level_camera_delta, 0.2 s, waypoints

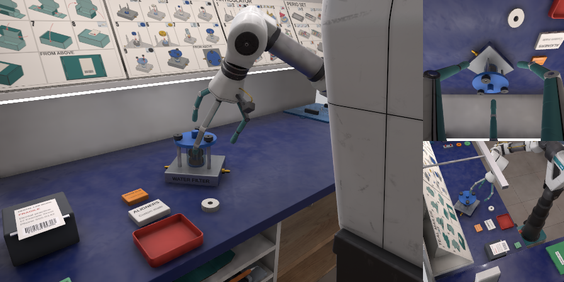R -14 254 731, -30 87 40, -95 -25 -17, 128, tips 0 -71 199, 61 35 199, -61 35 200. Base. Camera 408, -1 35 94, 100 2 0

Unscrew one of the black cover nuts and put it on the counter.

R504479495478500484501t500501500i500500500m500500500 B500500500
